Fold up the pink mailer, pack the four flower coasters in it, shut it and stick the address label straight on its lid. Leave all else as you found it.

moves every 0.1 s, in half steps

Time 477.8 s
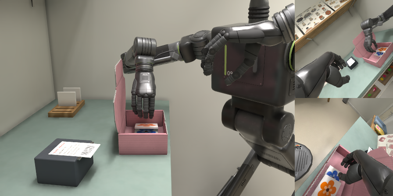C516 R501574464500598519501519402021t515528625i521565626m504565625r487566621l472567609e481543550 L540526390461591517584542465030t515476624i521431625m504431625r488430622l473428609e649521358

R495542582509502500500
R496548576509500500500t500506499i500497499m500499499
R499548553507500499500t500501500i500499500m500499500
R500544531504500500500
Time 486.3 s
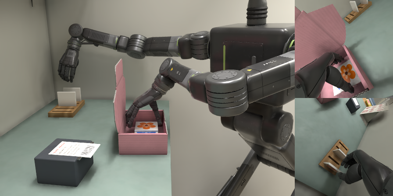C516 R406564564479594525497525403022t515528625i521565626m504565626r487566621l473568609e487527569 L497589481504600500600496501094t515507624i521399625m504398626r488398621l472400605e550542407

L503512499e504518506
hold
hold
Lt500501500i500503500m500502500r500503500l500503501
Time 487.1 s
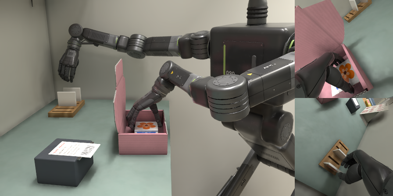C516 R406564564479595525497525403022t515528625i521565626m504565626r487566621l473568609e487527569 L497592481504600500600496501088t515508624i521405626m504404626r488408621l472405607e551544407

Lt500495501i500503500m500504500r500502500l500502501
Lt500502500i500503500m500504500l500504502
Li500496499m500504500r500501500
Lt500498501i500498500m500499500r500501500
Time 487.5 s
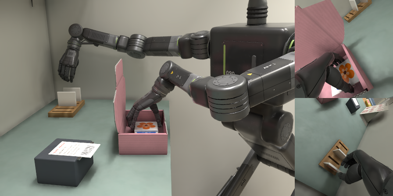C516 R406564564479595525497525403022t515528625i521565626m504565626r487566621l473568609e487527569 L497592481504600500600496501087t515508624i521405626m504408626r487408621l472409608e551544407

Lt500490502i500503500m500502500r500502500
Lt501484503i500508501m500503500
Lt501484502i500507501
Lt500486502m500504500r500503500
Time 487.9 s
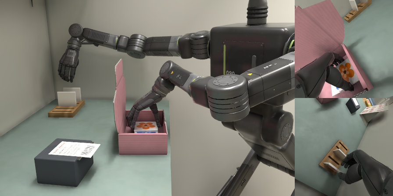C516 R406564564479595525497525403022t515528625i521565626m504565626r487566621l473568609e487527569 L497592481504600500600496501081t516503625i521407626m504407626r487408621l472409609e551544407

hold
Lt499488501
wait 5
Lt498487501
hold
hold
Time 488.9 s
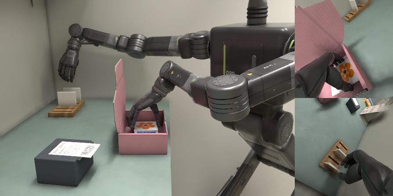C516 R406564564479595525497525403022t515528625i521565626m504565626r487566621l473568609e487527569 L497592481504600500600496501081t515503625i521407626m504407626r487408621l472409609e551544407

hold
L502494487
L503490475
L503492466
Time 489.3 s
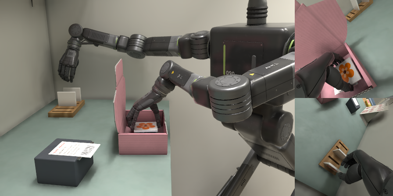C516 R406564564479595525497525403022t515528625i521565626m504565626r487566621l473568609e487527569 L497591478504600500600496501081t515503625i521407626m504407626r487408621l472409609e552544405

R505496498 L502496461
L502500465
L502504472t499491501i500504500
L503502484t500497501i500501500m500501500r500501500
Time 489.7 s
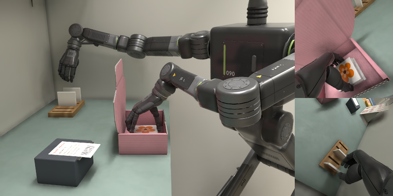C516 R406564564479595525497525403022t515528625i521565626m504565626r487566621l473568609e488527569 L497592471504600500600496501081t515504625i521407626m504407626r487408621l472409609e555544399

Lt500501500i500499500m500499500r500499500l500499500
L503498499t500501500i500498500m500498500r500498500
Lt500501500i500498500m500498500r500497500l500498499
Lt500502500i500497500m500497500r500497500l500497499
hold
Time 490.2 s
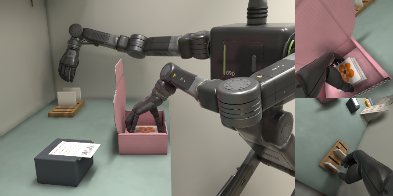C516 R406564564479595525497525403022t515528625i521565626m504565626r487566621l473568609e488527569 L497592471504600500600496501086t515506625i521405626m504405626r487405621l473409608e555544398

Lm500497500r500498500l499496498
Lt500499500i500498500m500495500r500494500l500493497
Li500497500l500493497
hold
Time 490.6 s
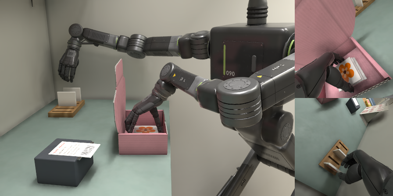C516 R406564564479595525497525403022t515528625i521565626m504565626r487566621l473568609e488527569 L497592471504600500600496501091t515506625i521401626m504400626r487400621l472402606e555544398

Lt500501500
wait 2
Li500499500
hold
L503496499
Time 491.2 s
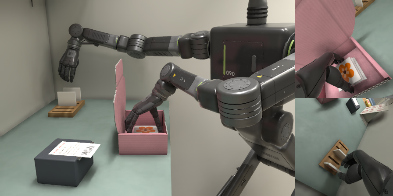C516 R406564564479595525497525403022t515528625i521565626m504565626r487566621l473568609e488527569 L497592471504600500600496501093t515507624i521399626m504399626r487399621l472400605e555544398

L503484499
L503468499
L502448501
L502432501e487456503
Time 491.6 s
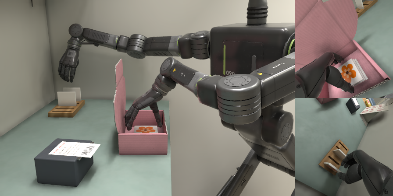C516 R406564564479595525497525403022t515528625i521565626m504565626r487566621l473568609e488527569 L497587470504600500600496501093t515507625i521399626m504399626r487399621l472400605e555541398

L503424499e485430499
L503426499e487428500
L502454501
L502482501
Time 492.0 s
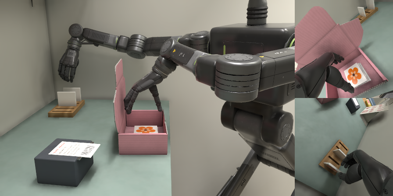C516 R406564564479595525497525403022t515528625i521565626m504565626r487566621l473568609e488527569 L497572471504600500600496501093t515507624i521399626m504399626r487399621l472400605e553529397

hold
L503498499
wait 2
Re497508492
hold
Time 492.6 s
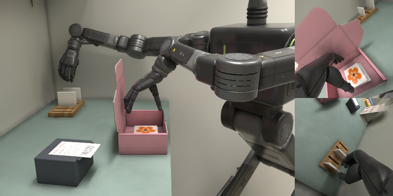C516 R406564564479595525497525403022t515528625i521565626m504565626r487566621l473568609e487527569 L497572471504600500600496501093t515507624i521399626m504399626r487399621l472400605e553529397

Re493514488
Re492516485
Re492514485
hold
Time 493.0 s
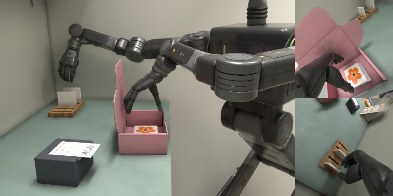C516 R406564564479595525497525403022t515528625i521565626m504565626r487566621l473568609e486530567 L497572471504600500600496501093t515507624i521399626m504399626r487399621l472400605e553529397

hold
hold
R505526503502500501500t500503500i500499500m500499500r500497500l500497500 L519480461502502501500e520478463
R505554504504500502500t500508498i500496499m500497499e508532506 L534460421504506500500e546470425
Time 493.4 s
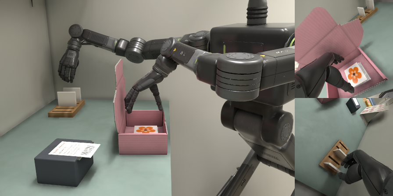C516 R406567565479594525497525403021t515529625i521565626m504565626r487566621l473567609e487532567 L499570468504600501600496500093t515507624i521399626m504399626r487399621l472400605e554527394

R506554501t500503500i500497500m500497500r500498500l500498500e507530504 L540452404506510501500e562480410
R505544498t500505498i500497499m500498499r500499500 L542456405505510503500e571488415
R504536500t500498501i500500501m500499500 L541456407505510504500
R504534502t500500501i500498500m500497500r500497500l500497500 L543456408505510507500
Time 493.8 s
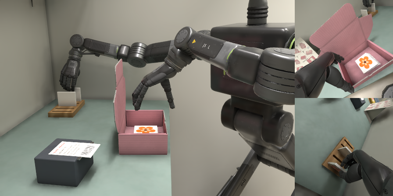C516 R406578565478594526497526404013t515534623i521562625m504562625r487563621l473565609e488537568 L507561447501600504600499493093t515507624i521399626m504399626r487399621l472400605e571524375

R503520499t500501501i500496500m500496500r500495500l500495500 L543458408505512512500
Rt500504500i500494500m500495500r500495500 L542458405505512512500
Rt500506500i500495500m500495500r500495500l500495500 L542460405505512513500
Rt500505500i500495500m500495500r500495500l500495500 L541462407504512515500
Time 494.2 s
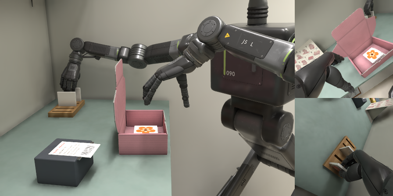C516 R406581565478594526497526404008t515535624i521558626m504558625r487558622l472560609e489538568 L515553430494599508599507485093t515507624i521399626m504399626r487399621l472400605e594525360

Rt500499500i500499500m500495500r500495500l500495500 L543462408504512515500e618500464
Rt500505498i500496499m501499499r500494500l500495500 L541460407505512516500
Rt501513495i500494497m501499498r500496500 L541462407505512518500
R502494501t502520493i499491497m501498498 L542464405503510517500
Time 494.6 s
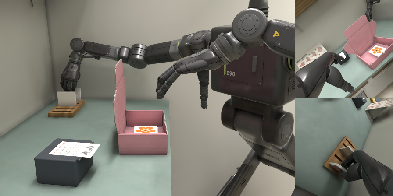C516 R406580565478594526497526404006t515535625i521556626m504555626r487553622l472554609e489538568 L523545409482598512595520477093t515507624i521399626m504399626r487399621l472400605e621526355

R504476500r501497498 L542462405503510517500
R504454500i499491497m500497499r501495498 L544462406501510516500
R502428501m500496498 L545464404501508516500
R503410499r501496498 L543464403502508514500
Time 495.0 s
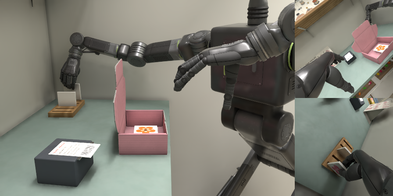C516 R406572565478594526497526404003t516538624i521557626m504555625r487552622l472553609e487535567 L533536387469594516589534470093t515507624i521399626m504399626r487399621l472400605e640527356

R504400497t500515494i500488495 L542464405500508513500
R504406493498502499500 L541466407499506511500e536492509
R508428457488500497500 L541466407498504508500e528488507
R514452418480498495500 L538468414497502505500
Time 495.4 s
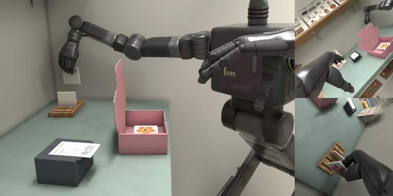C516 R407554561479595522497522403003t516538624i522557626m504555625r488552622l472553609e484527564 L542528366462591517584542466093t515507624i521399626m504399626r487399621l472400605e649526358

R518460400477498493500 L526478443
R524460401477498493500
R529458405478498494500 L503498499
R534456408479496497500e500518496
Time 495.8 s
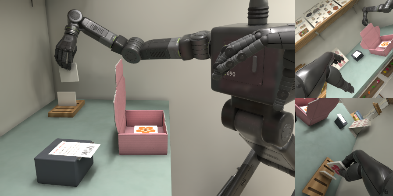C516 R412545539484598506499506400003t516538624i522557626m504555625r488552622l472553609e483531560 L545526359461591517584542465093t515507624i521399626m504399626r487399621l472400605e650525359

R541452411481496497500e504510506
R549448415481496497500e505508509
R553446419483494498500e505502512
R558444424487494498500e504500506
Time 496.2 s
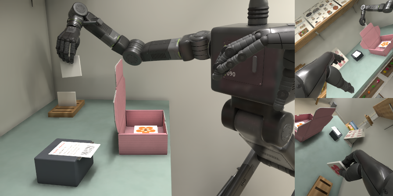C516 R420536522485599494502494400003t516538624i522557626m504555625r488552622l472553609e484533562 L545526359461591517584542465093t515507624i521399626m504399626r487399621l472400605e650525359

R562442428489494499500e501502498
R567442431489494499500e498502495
R573442438491494500500e499498497
R575440443493494501500e501490503
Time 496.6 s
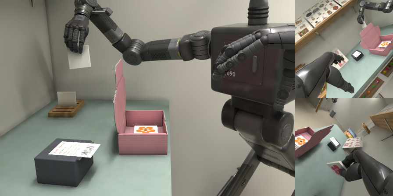C516 R436523504486598486507487401003t516538624i522557626m504555625r488552622l472553609e484533561 L545526359461591517584542465093t515507624i521399626m504399626r487399621l472400605e650525359

R577440447495494502500e499482502
R583442449496494503500m500498500e494484490
R587444454496494503500
R589446455499494502500e490478484
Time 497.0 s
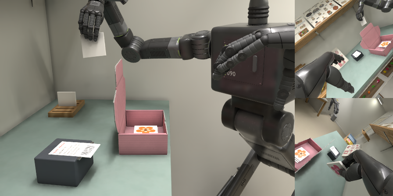C516 R454511493484597483512484402003t516538624i522557626m504555625r488552622l472553609e483529560 L545526359461591516584542465093t515507624i521399626m504399626r487399621l472400605e650525359

R590452457501494503500e491468487
R594456459503496504500e490470479
R598464459503496504500e491464478
R603474459505496503500e492462480
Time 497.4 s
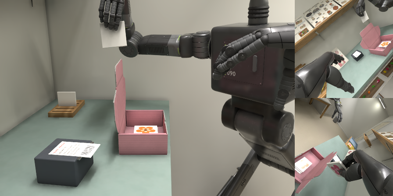C516 R474502484482597484516487402003t516538624i522557626m504555625r488552622l472553609e480522555 L545525359461591516584542465093t515507624i521399626m504399626r487399621l472400605e650525359

R600496460508496502500e491472478
R594510464507498504500e489482468
R555508478e494492481
R519502494e498498495
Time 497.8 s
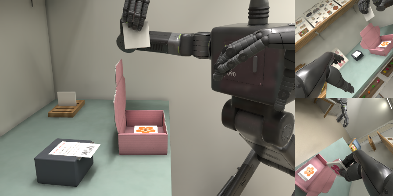C516 R492503476480597489517493402003t516538624i522557626m504555625r488552622l472553609e479517550 L545526359461591517584542465093t515507624i521399626m504399626r487399621l472400605e650525359

Rt499515495m500497498e499502497
hold
hold
R502496501500498500500
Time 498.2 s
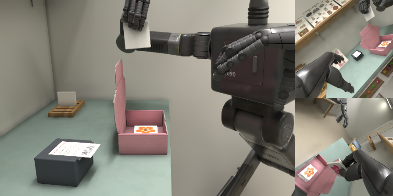C516 R492503476480597489517492402003t516538624i522556626m504555625r488552621l472553609e479517550 L545526359461591517584542465093t515507624i521399626m504399626r487399621l472400605e650525359

hold
R516516495502500501500
R543548481506500501500
R553576473510500503500
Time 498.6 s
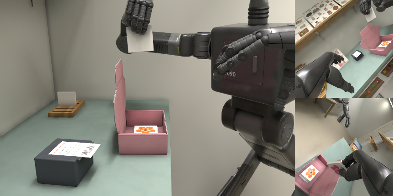C516 R496507474480598491518494402003t516538624i522556626m504555625r488552621l472553609e478518549 L545526359461591517584542465093t515507624i521399626m504399626r487399621l472400605e650525359

R543592472513500504500
R527600477514502503500
R512604484513504500500
R504606487515504501500
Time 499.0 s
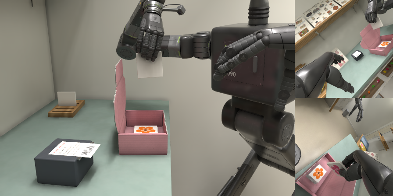C516 R503530469478598502516505401003t516538624i522556626m504555625r488552621l472553609e478526547 L545526359461591517584542465093t515507624i521399626m504399626r487399621l472400605e650525359

R499606488515506501500
R496606489515508501500
R491606491517508502500
R492582494513506502500
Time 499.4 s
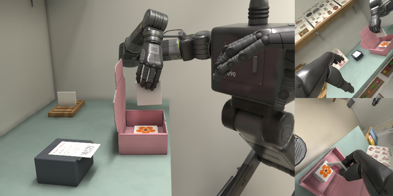C516 R502554467478596515511518402003t516538624i522556626m504555625r488552621l472553609e479535546 L545526359461591517584542465093t515507624i521399626m504399626r487399621l472400605e650525359

R496536498
hold
R501496503500500500500
hold
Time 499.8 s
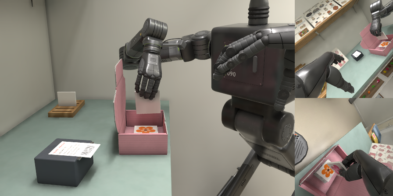C516 R501559467478596518510521403003t516538624i522556626m504555625r488552621l472553609e479538546 L545526359461591517584542465093t515507624i521399626m504399626r487399621l472400605e650525359

hold
hold
R496498503 L498498504
hold
hold
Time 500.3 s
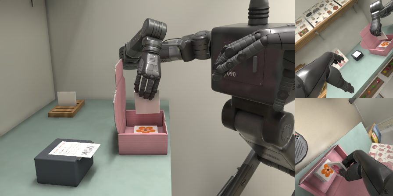C516 R501559467478596518510521403003t516538624i522556626m504555625r488552621l472553609e479538547 L545526359461591517584542465093t515507624i521399626m504399626r487399621l472400605e649525359

hold
R499516506512498503500 L501498503
R497534510524496505500
R498542508530494503500
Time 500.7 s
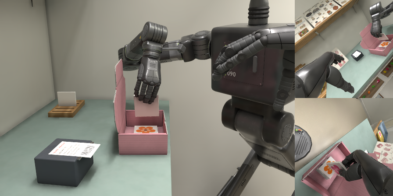C516 R500564468475593529511532406003t516538624i522556626m504555625r488552621l472553609e479538544 L545526359461591517584542465093t515507624i521399626m504399626r487399621l472400605e649525359

R498540508530494503500
R497540510527496504500e494504471
R498540508522496504500e495496478
R499534506514496503500e498494490
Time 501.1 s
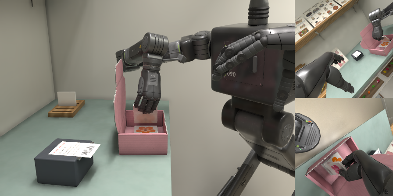C516 R499573470472585545513550414003t516538624i522556626m504555625r488552621l472553609e477539537 L545526359461591517584542465093t515507624i521399626m504399626r487399621l472400605e649525359

R500528504t498511496i499491497m500499500e501496503
R501520498497502501500t499504499i499497499r500499500e501502507
R503514490495506502500t500499500i500501500m500501500r500501500l500501500
R500510487495510496500t500499500i500501500m500501500r500502500l500502500
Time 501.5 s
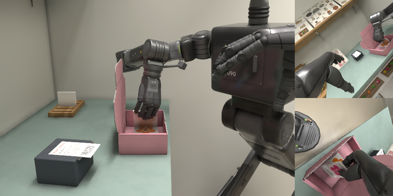C516 R500577469472585544511549413006t516536625i522557626m504556625r488554622l472554609e478540537 L545526359461591517584542465093t515507624i521399626m504399626r487399621l472400605e649525359

R497512483497514487500t500498500i501502500m500502500r500502500l500503500
R496514480499516484500t500498500i500503500m500503500r500502500l500503500
R496516480499518484500t500495500i500506500m500506500r500505500l500507500
R498520481499518484500t500492500i499508500m500508500r500513500l499511500
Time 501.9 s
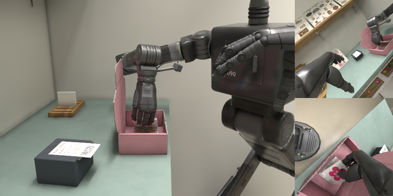C516 R499581464488588547505547412014t515532625i522562626m504560625r488559622l472559609e478542535 L545526359461591517584542465093t515507624i521399626m504399626r487399621l472400605e650525359

R499522484498516486500m500507500r500512499l499511500
R498524486498512490500t500496500r500510498l500508500
R499522488499510493500r500503499
R501512480r500499500
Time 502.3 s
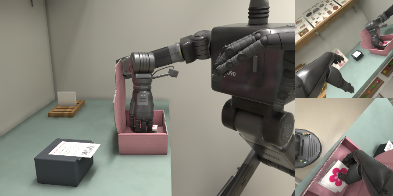C516 R499586461500588547501547412025t515527625i521567626m504566625r488570621l472569609e479546534 L545526359461591517584542465093t515507624i521399626m504399626r487399621l472400605e649525359

R502498470498502499500i500499499r500497501
R502472474487500500500
R502448487478500500500
R504446502473500500500
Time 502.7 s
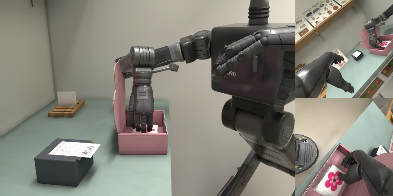C516 R500579455500593537501537407024t515527625i521566625m504566625r488567622l472569609e478545532 L545526359461591517584542465093t515507624i521399626m504399626r487399621l472400605e649525359

R504456511470500501500
R505460513471500499500
R505462513476500499500
R505476509485500499500
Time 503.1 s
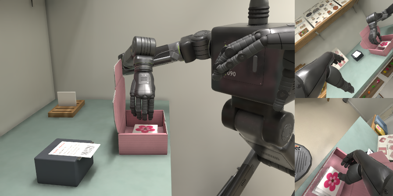C516 R501572457500598518501518402024t515527625i521566625m504566625r488567622l472569609e479543542 L545526359461591517584542465093t515507624i521399626m504399626r487399621l472400605e650525359

hold
hold
hold
hold
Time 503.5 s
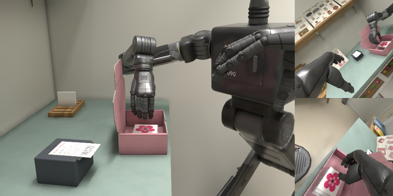C516 R501571457500598518501518402024t515527625i521566625m504566625r488567622l472569609e480543544 L545526359461591517584542465093t515507624i521399626m504399626r487399621l472400605e649525359

R502454505493504505500t500497500i500503500m500503500r500503500l500503500
R504408506488506510500t500492500i500509500m500509500r500509500l500509500
R503390504496500503500t500488500i500513500m500513500r500512500l500511500
R500392500507496495500r500510500l500509500
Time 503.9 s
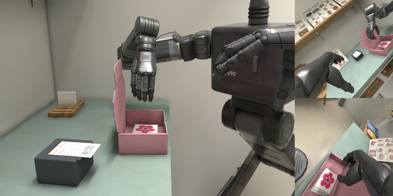C516 R501553457498599514499514401043t515518625i521576625m504576625r488577622l472578609e478537541 L545526359461591517584542465093t515507624i521399626m504399626r487399621l472400605e649525359

R498394499508496493500l500505500e484440456
R498400499504498495500
R499438502
R501476503
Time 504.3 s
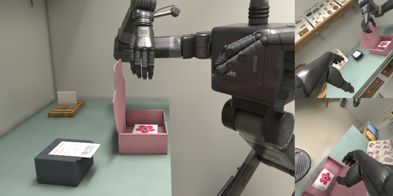C516 R501536457500599517501517401050t515515625i521580625m504580625r488580622l472581609e475526534 L545526359461591517584542465093t515507624i521399626m504399626r487399621l472400605e649525359

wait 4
R501500503
hold
hold
hold
